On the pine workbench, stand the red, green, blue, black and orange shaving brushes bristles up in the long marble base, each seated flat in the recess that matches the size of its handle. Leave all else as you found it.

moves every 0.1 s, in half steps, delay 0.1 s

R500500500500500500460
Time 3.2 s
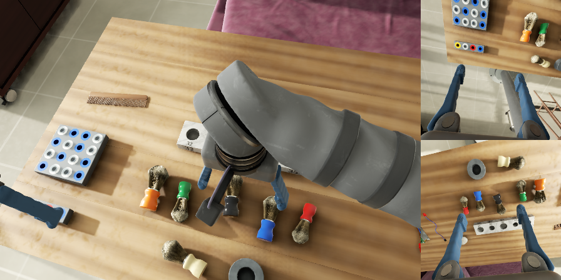C561 R500632298500600500404500530124e570577254 L406624291500600500596500470124e338570244

R510506498503502499460
R526518497505504498460
R550530493509508495500
R574538490512512495500
R593548488514512494500
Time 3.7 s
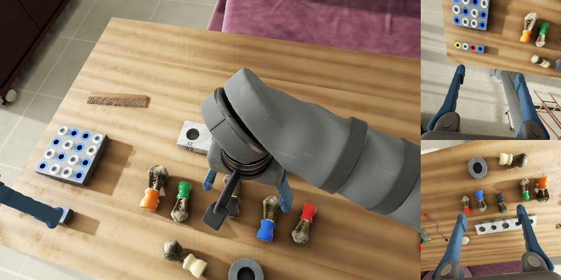C561 R503634298501600502405500531124e572578252 L406624291500600500596500470124e338570244

R604556484517514493500
R607566486517514493500
R605574487516514495500
R593578488513512495460
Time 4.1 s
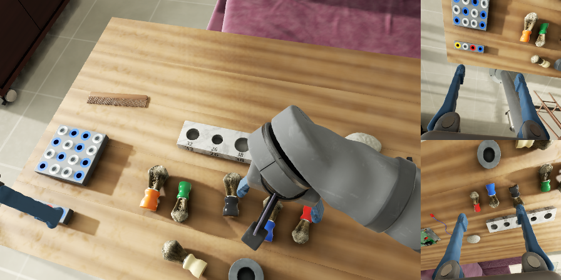C561 R518643296505599511408501538113e582580239 L406624291500600500596500470124e338570244

R573578491512510495460
R552572494509506495500
R530562497
R516544499
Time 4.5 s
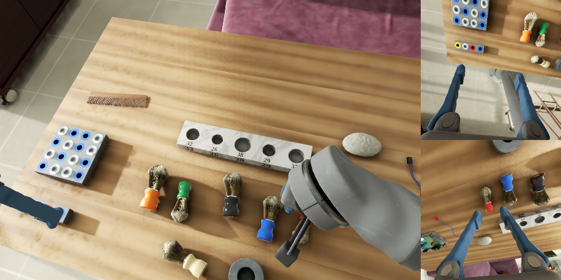C561 R531655294508598517410500544046e588583229 L406624291500600500596500470124e338570244

R506524501503502499500
R502510501
hold
hold
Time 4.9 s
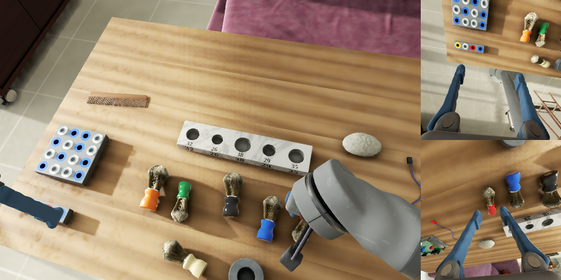C561 R533661294509598518411500545046e589584227 L406624291500600500596500470124e338570244

R500504500
R500522500
R499544502
R499560502
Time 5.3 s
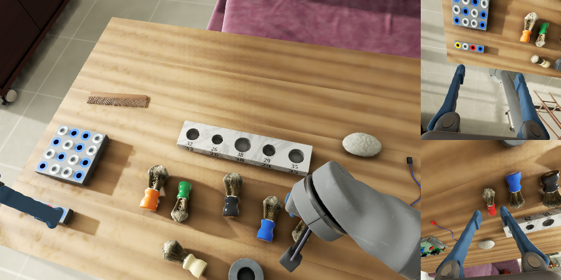C561 R533662294509598518411500545046e589584227 L406624291500600500596500470124e338570244

R501566503
R501558503
R501544503
R499528502
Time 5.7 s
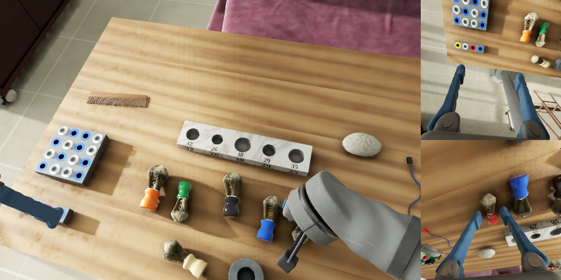C561 R533672295509598518411500545046e588587229 L406624291500600500596500470124e338570244

R500514500
hold
R501502498499500502460
R500500500499500502460
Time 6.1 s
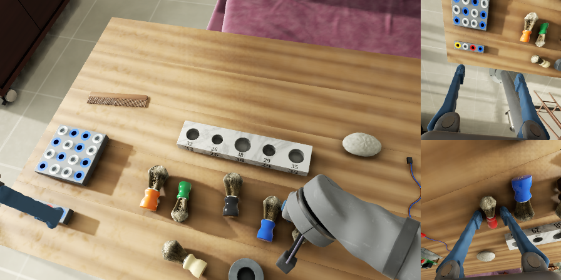C561 R533675295509598518411500545046e587588230 L406624291500600500596500470124e338570244

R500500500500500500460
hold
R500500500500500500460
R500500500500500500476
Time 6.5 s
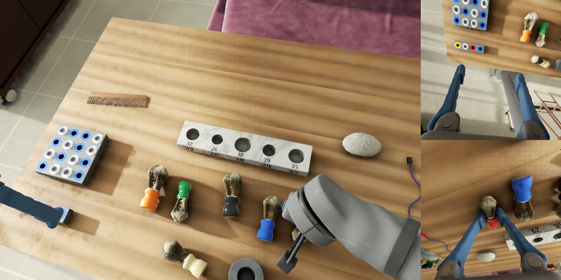C561 R533675295509598518411500545023e587588229 L406624291500600500596500470124e338570244

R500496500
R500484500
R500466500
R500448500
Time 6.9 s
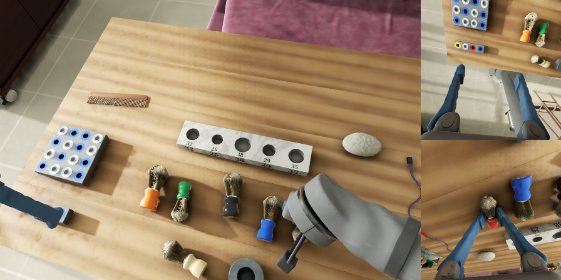C561 R533673295509598518411500545022e588588229 L406624291500600500596500470124e338570244

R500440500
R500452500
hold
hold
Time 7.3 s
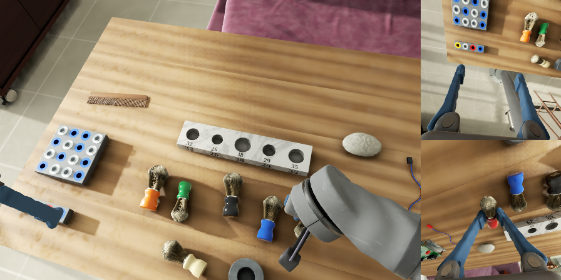C561 R533665295509598518411500545023e588585228 L406624291500600500596500470124e338570244

hold
hold
R496488504502506510500
R490480511504514520500
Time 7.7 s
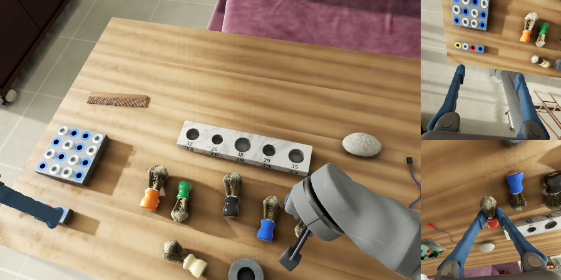C561 R533665295509598518411500545022e589585228 L406624291500600500596500470124e338570244

R481472520506524532500
R470472530507532541500
R458472544507538550500
R449476553504542555500
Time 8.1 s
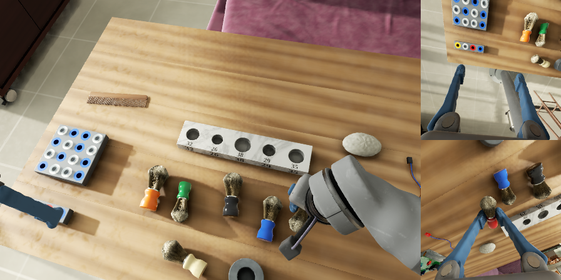C561 R530661298495598521419484556022e590584225 L406624291500600500596500470124e338570244

R441478560502544559500
R437480565499544562500
R436480567496542563500
R435480568491540563500
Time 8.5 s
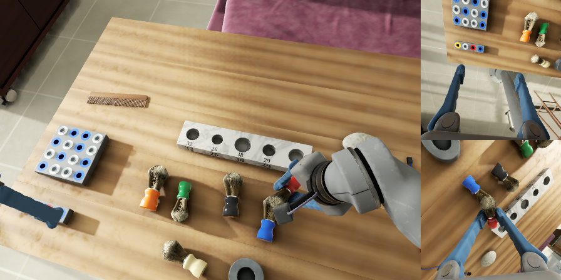C561 R521657307470592525443462573022e590584225 L406624291500600500596500470124e338570244

R434482570490538562500
R433482572485538562500
R433486572482536563500e477528538
R433486572481534562500
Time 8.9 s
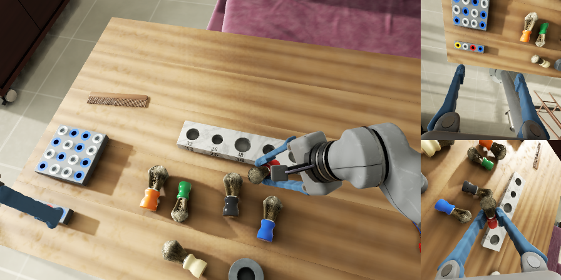C561 R510654318447580528474453585022e588588228 L406624291500600500596500470124e338570244

R434488570476530562500
R434488570474528561500
R434490570472526562500
R434492570469524563500
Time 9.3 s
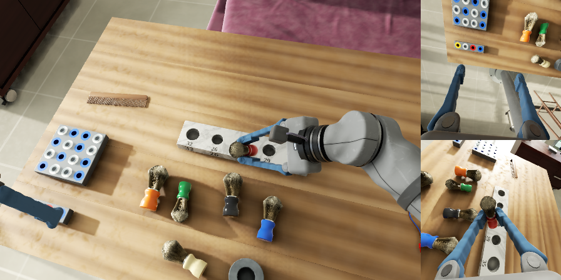C561 R500652329427562529504462592022e583594236 L406624291500600500596500470124e338570244

R435498568467520562500
R439504566465516561500
R445516558468514556500
R455528547473510547500
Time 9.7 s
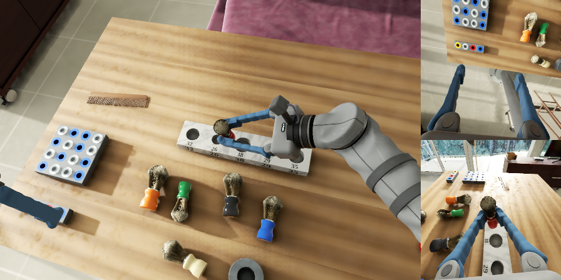C561 R490652340413540527523484596022e574605244 L406624291500600500596500470124e338570244

R470538530481508533500
R483542516488504519500
R494532508
hold
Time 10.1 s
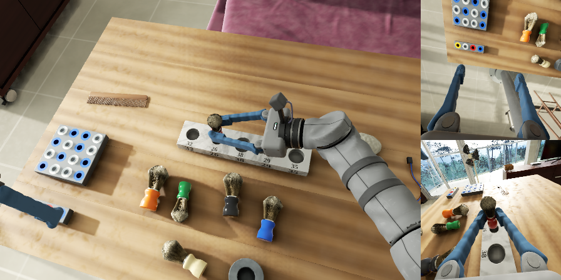C561 R485658345408527527528499596022e563615249 L406624291500600500596500470124e338570244

hold
R500502500
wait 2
R500502500499500502500
R500506500
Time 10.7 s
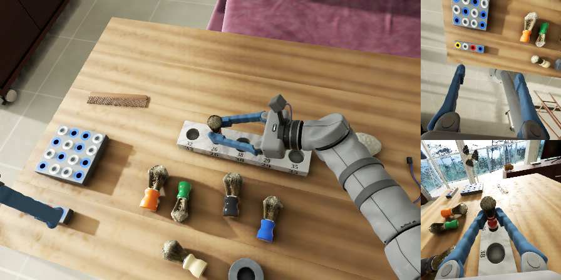C561 R485659345407526527528500596022e562616250 L406624291500600500596500470124e338570244

R500512500500500504500
R500514500
R498514499
R498514499499500502500
